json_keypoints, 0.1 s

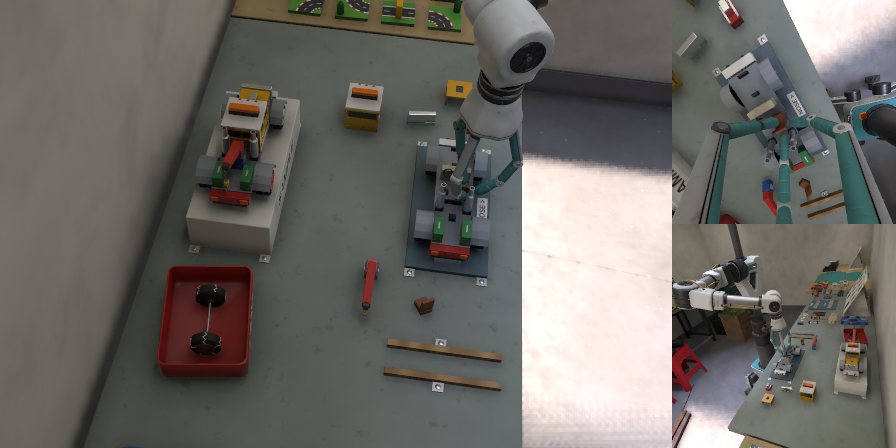R 476 -285 73, 4 -2 -100, -71 71 -4, 20, tips 0 -16 200, 14 8 200, -14 9 199. Camera 372 553 1016, 22 -58 -79, -92 -39 3
{"arm": {"points": [471.2, -283.2, 192.6, 490.2, -299.2, 73.5, 462.0, -271.1, 71.9], "thumb": [0.0, -16.5, 199.5], "index": [14.0, 8.0, 199.5], "middle": [-13.9, 8.5, 199.3]}}

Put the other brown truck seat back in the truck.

{"arm": {"points": [471.7, -268.8, 237.4, 488.7, -285.0, 118.1, 462.5, -255.3, 116.9], "thumb": [0.0, -16.4, 199.5], "index": [14.2, 7.9, 199.5], "middle": [-13.8, 8.5, 199.2]}}
